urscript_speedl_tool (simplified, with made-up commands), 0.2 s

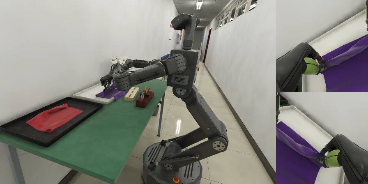R -196 375 1300, -13 98 -13, -99 -12 12, 0, tips 15 38 125, 16 53 126, 6 45 63, -11 43 56, -22 42 51. L -234 373 1126, -5 98 17, 95 10 -29, 0, tips 15 -40 125, 16 -55 126, 6 -45 63, -10 -43 56, -22 -42 51. Base. Camera 1235, 2 33 94, 100 -6 0

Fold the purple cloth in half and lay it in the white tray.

right: speedl(in_tool([0.002, -0.011, 0.008, 0.03, 0.02, -0.01]), a=5)
right: rq_move(255)
right: set_thumb([0.000, 0.000, 0.000])
right: set_index([0.000, 0.000, 0.000])
right: set_middle([0.000, 0.000, 0.000])
right: set_ring([0.000, 0.000, 0.000])
right: set_little([0.000, 0.000, 0.000])
left: speedl(in_tool([-0.003, 0.013, 0.010, -0.03, 0.01, -0.01]), a=5)
left: rq_move(255)
left: set_thumb([0.000, 0.000, 0.000])
left: set_index([0.000, 0.000, 0.000])
left: set_middle([0.000, 0.000, 0.000])
left: set_ring([0.000, 0.000, 0.000])
left: set_little([0.000, 0.000, 0.000])
set_base([0.000, 0.000, 0.00])
